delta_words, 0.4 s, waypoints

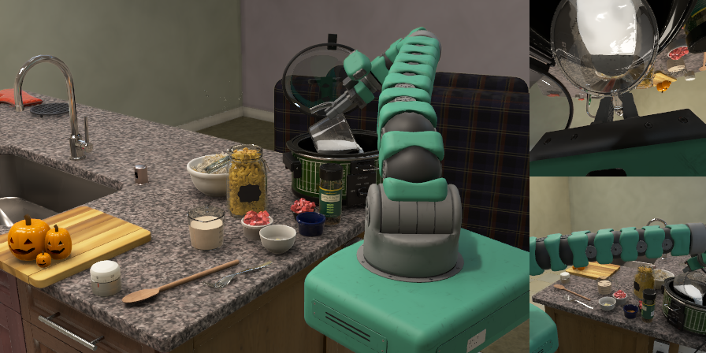R 176 514 1895, -76 65 3, 10 16 -98, 15. Camera 763, 0 35 94, 100 1 0

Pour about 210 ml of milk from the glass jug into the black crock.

R right 4 up 2 tipleft 1 close 8
